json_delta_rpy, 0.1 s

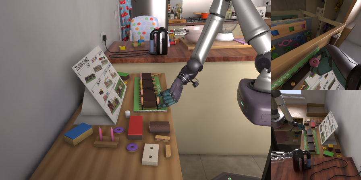R 491 -37 37, 89 0 -46, -23 87 -44, 25, tips 14 18 125, 15 74 126, 6 44 68, -10 41 61, -22 40 55. Base. Camera 355 858 494, 26 -88 -40, -96 -26 -4

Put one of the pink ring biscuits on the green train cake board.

{"arm": {"position": {"x": -4.9, "y": -1.5, "z": 2.5}, "grip": 0.34, "middle": {"middle_x": 0.0, "middle_y": 0.0, "middle_z": 1.2}, "ring": {"ring_x": 0.0, "ring_y": -0.5, "ring_z": 1.1}}}
